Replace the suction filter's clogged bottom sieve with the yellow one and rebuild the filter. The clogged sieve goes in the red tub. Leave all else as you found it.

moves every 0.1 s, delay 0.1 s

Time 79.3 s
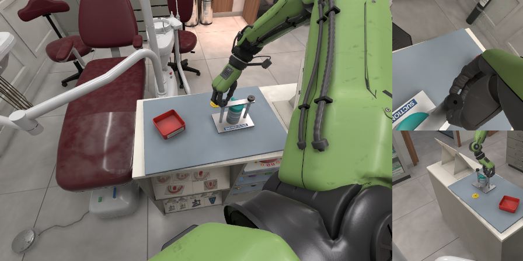C554 R530619373508599508425511434021t514529624i524565626m506564624r490542557e556522336

R502501501497466503500t503517495i498487496m500492497
R503501501497469507500t504520493i498485495m500490496r500501500
R503501502498474508500t504519494i498486496m500491497
R503501502499485505500t504516495i498487496m500492497r500501499
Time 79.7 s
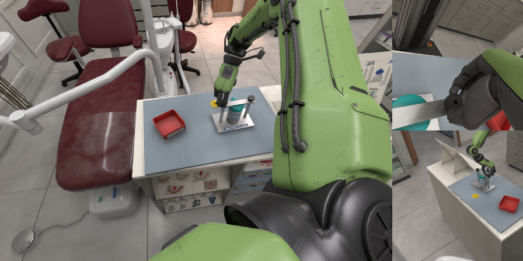C554 R530619373498600505459504409018t513531624i524565625m506564624r489543557e548526339

R502501501500495502500t504514496i498489497
Rt504512497i498489497m500493497
Rt504510498i499490498m500494498
Rt503507498i499493498m500496498
Rt501503499i500498499m500498499
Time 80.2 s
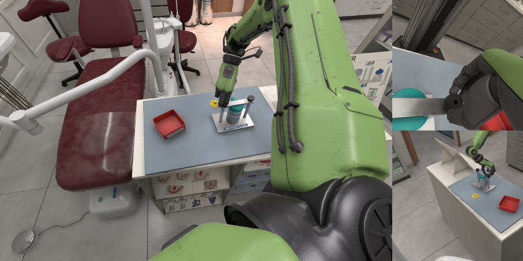C554 R530619373494600504467502406019t514530624i524565626m506564625r489543556e546528340

R502501501500503499500t499500500i500501500m500501500
R501501501501513495500t500498500i500502500m500502500
R500501500502523492500t500497500i500503500m500503500
R500500500503530492500t501496500i500504500m500504500
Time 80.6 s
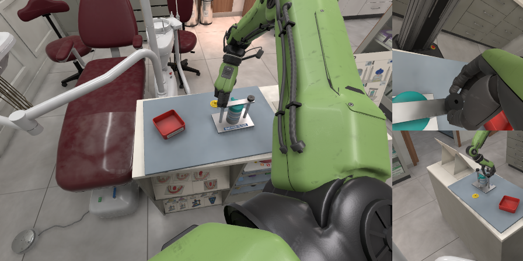C554 R530619373501600506452506413024t513528624i524568626m506567625r489543556e548526339

R500500500503534495500t501494500i499505500m500505500r500498504
R500500499503535498500m500505500r501497506
R499500499502534501500i500501500m500503500r501498507
R499499500500535502500t501498501m500501500r500499506
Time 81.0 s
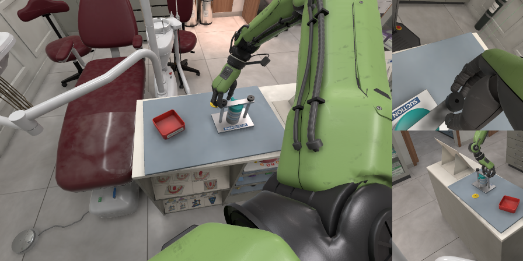C554 R530620373509599507415512448035t514523624i524572626m506573625r490541561e560521334

R500499501497537503500m500499500r500500504
R500499501493539503500r500500503
R500500502490541503500
R501500503488538504500
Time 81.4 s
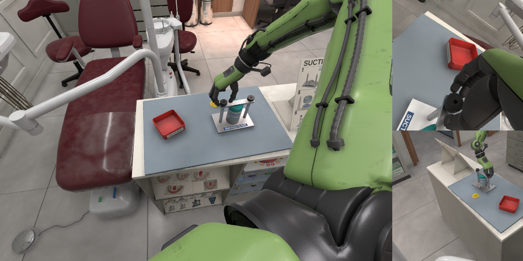C554 R529620373506600492400506504035t515521625i524572626m506572625r490540566e572522330

R501500502488531504500
R500500501493518503500
R500500500498506501500
hold
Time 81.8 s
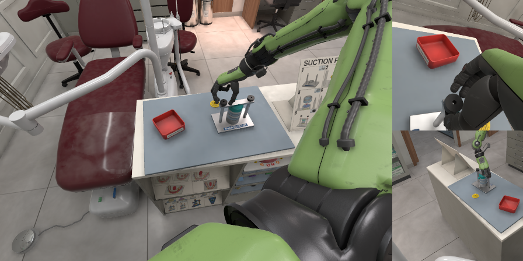C554 R529620373497598481406504533035t515521625i524572626m506572625r490540566e576524328

hold
Rt500505500i500494500m500496500
R500500500t500506500m500495500
Rt500506500i500493500m500495500
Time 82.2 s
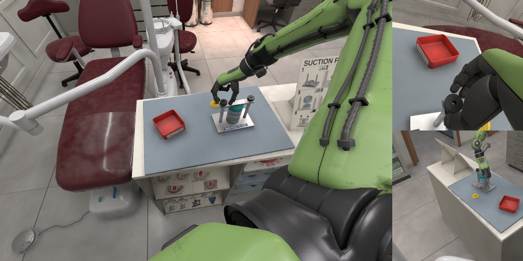C554 R529619373497598481406504533031t515524625i524569626m506570625r490540566e577524328

R499500500500499500500t500505500m500495500
R499500500501498500500t501511497i499493498m500495498r500500499
Rt502522492i498489496m499491496r500500497
R500500500500498500500t502524491i498488496m499492496
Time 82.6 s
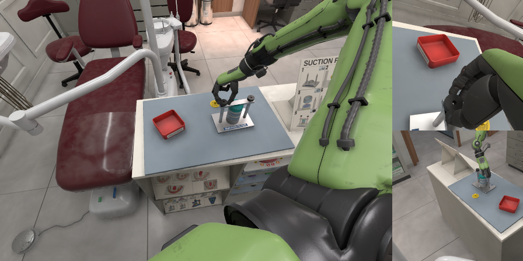C554 R529620373498598482405504531019t515529624i524564625m506563624r490541565e576524328

R499499499501496499500t502519494i498490497m500495498r500500497
R498499499505487498500t502517495m500496499r500500497
R499499498509477497500
R499499497511467497500t502515496i499491498m500497499r500500497
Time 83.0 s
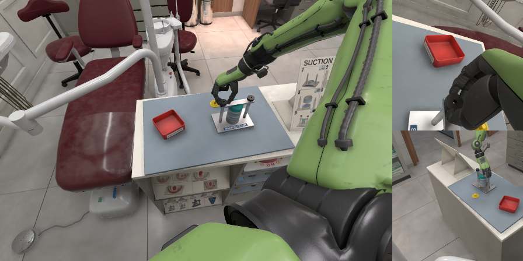C554 R529619373502599487402504518019t515530624i524564625m506562624r490541561e575523328

R499500497511461497500t502512496i499492498m500498499r500500497
R499500498508461497500t502510497i499493498
R500500499505462497500t502507498i499494498m500498499r500501497
R501500499501463498500t502507498m500499499
